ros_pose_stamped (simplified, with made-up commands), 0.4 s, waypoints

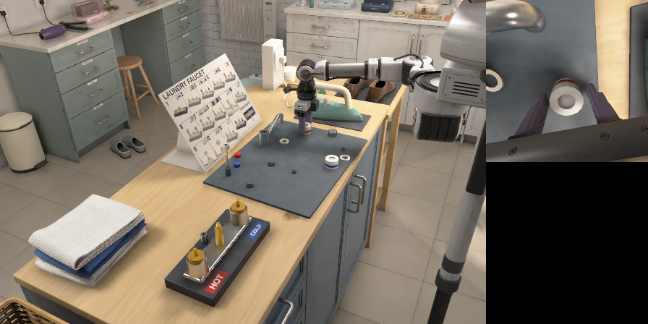R 722 -266 30, -1 0 -100, 6 -100 0, 56. Base. Camera 106 1108 838, 46 -70 -54, -85 -52 -5
pose: {position: {x: 0.7217, y: -0.2664, z: 0.0296}, orientation: {x: -0.999, y: -0.033, z: 0.004, w: 0.001}}
gripper: {position: 0.0564}
base: {forward: 0.0000, left: 0.0000, turn_left: 0.000}

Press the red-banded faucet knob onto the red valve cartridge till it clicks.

pose: {position: {x: 0.7217, y: -0.2662, z: 0.0294}, orientation: {x: -0.999, y: -0.032, z: 0.004, w: 0.001}}
gripper: {position: 0.0164}
base: {forward: -0.0001, left: 0.0000, turn_left: 0.000}
